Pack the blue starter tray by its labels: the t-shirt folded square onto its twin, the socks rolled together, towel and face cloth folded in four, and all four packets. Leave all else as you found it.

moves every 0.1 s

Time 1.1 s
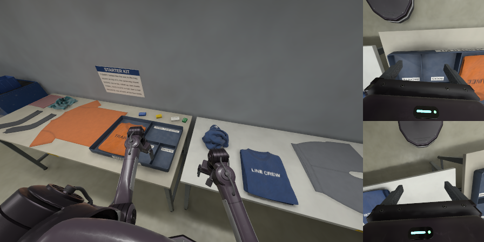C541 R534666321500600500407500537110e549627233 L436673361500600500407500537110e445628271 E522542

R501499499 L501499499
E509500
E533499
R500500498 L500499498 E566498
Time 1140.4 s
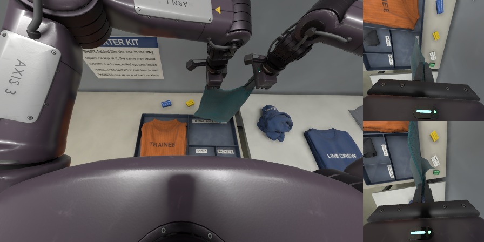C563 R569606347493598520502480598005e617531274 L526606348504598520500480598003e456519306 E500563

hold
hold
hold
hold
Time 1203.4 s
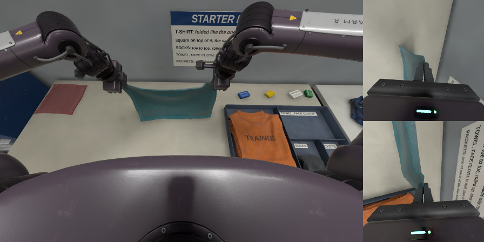C563 R532606351498592540499460592003e600528295 L431609350498591541500459591003e375539275 E500563

R501511473 L500511473
R501512470499500500500e503498497 L501512471499500500500
R501511471499500500500e502492496 L501511471498500500500
R501509473498500500500e500496498 L500509473
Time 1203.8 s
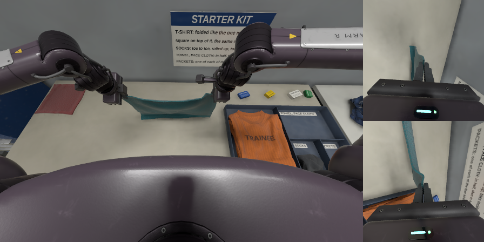C563 R532611340498592539499461592003e602527294 L431614339498592538500461592003e373541271 E500563

R501507478e501501499 L500507478499500500500
R501505484e500502500 L501504484499500500500
R501502491 L501502491
hold
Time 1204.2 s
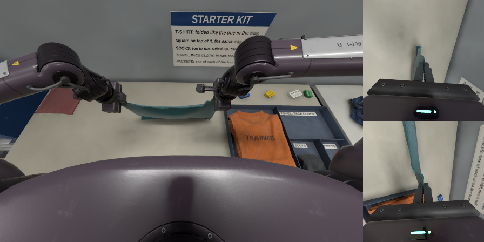C563 R532614333498593537499463593003e602528293 L431617332498593537500463593003e371543268 E500563

hold
hold
hold
hold
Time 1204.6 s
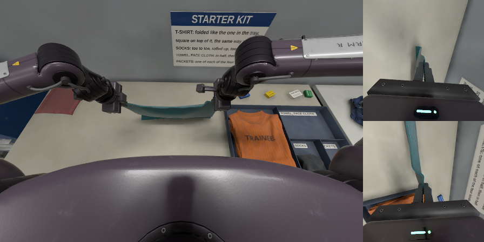C563 R532614333498593537499463593003e602528293 L431617332498593537500463593003e371543268 E500563

hold
hold
hold
hold
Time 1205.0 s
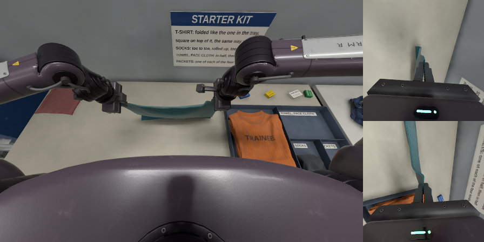C563 R532614333498593537499463593003e602528293 L431617332498593537500463593003e371543268 E500563

hold
hold
hold
hold
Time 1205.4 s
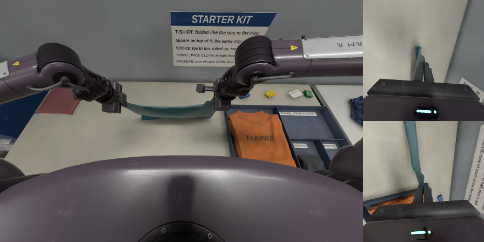C563 R532614333498593537499463593003e602528293 L431617332498593537500463593003e371543268 E500563

hold
hold
hold
R500497498 L500496498
R500493498 L500492497
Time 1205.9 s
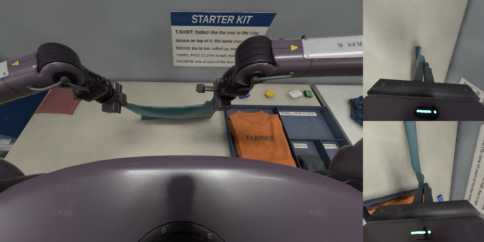C563 R532613333498593537499463593003e602527293 L431616332498593537500463593003e371543267 E500563

R501489497 L501487496
R501487496e499489496 L501484496
R501488496e498486495 L501486497
R500491497e498489496 L501490497e500494502
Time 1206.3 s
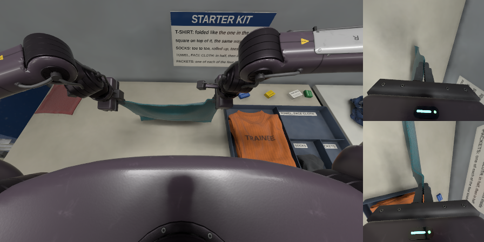C563 R532609332498593537499463593003e602523291 L431611331498593537500463593003e371541267 E500563

R500495498e499495499 L500494498
Re499499501
R501500499
hold
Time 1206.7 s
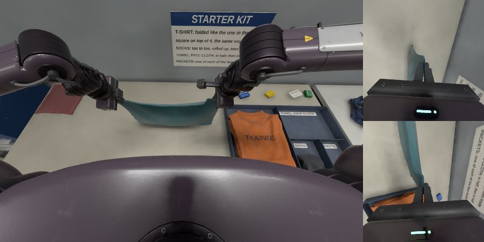C563 R532607332498593537499463593003e602522291 L431609331498593537500463593003e371540267 E500563

hold
hold
hold
B491500500
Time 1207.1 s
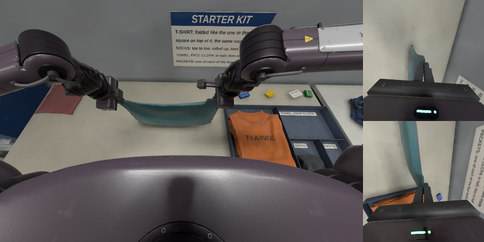C563 R532607332498593537499463593003e602522291 L431609331498593537500463593003e371540267 E500563

B476500500
B462500500
B456500500
B459500500
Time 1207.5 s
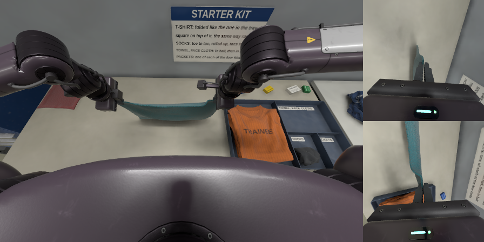C563 R532607330498593537499463593003e602522289 L431609329498593537500463593003e371540264 E500563

B471500500
hold
hold
hold
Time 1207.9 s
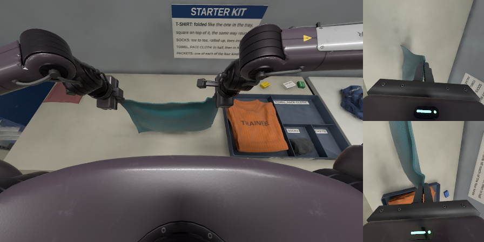C562 R532607334498592538499462592003e602522296 L431609333498592538500462592003e371540272 E500563

hold
hold
hold
hold
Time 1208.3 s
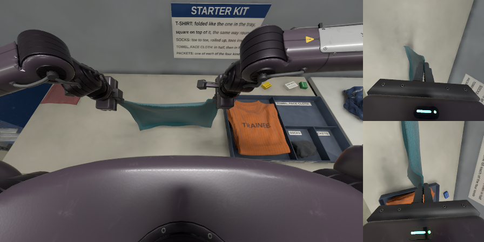C563 R532607331498593537499463593003e602522290 L431609330498593537500463593003e371540266 E500563

hold
hold
hold
hold
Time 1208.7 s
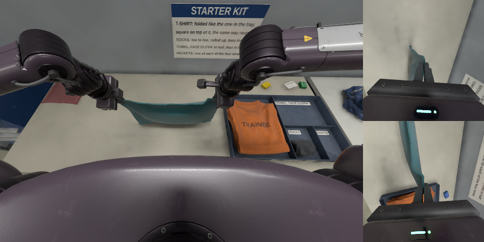C563 R532608332498593537499463593003e602522291 L431610331498593537500463593003e371540266 E500563

hold
hold
hold
hold
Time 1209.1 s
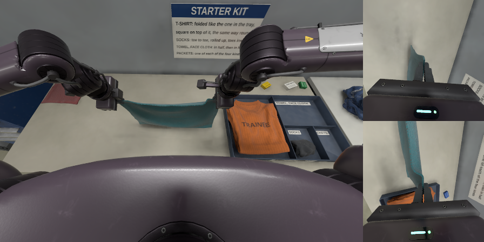C563 R532607332498593537499463593003e602522291 L431609331498593537500463593003e371540267 E500563

hold
hold
hold
hold
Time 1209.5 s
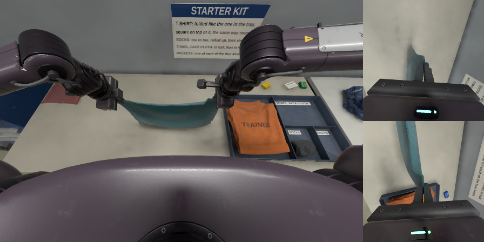C563 R532607332498593537499463593003e602522291 L431610331498593537500463593003e371540266 E500563

hold
hold
hold
hold
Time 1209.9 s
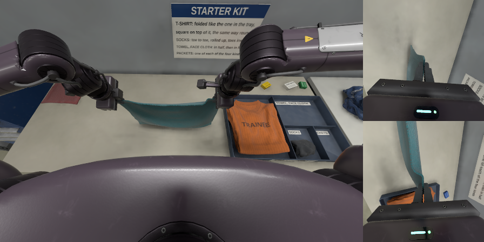C563 R532607332498593537499463593003e602522291 L431609331498593537500463593003e371540267 E500563

hold
hold
hold
hold
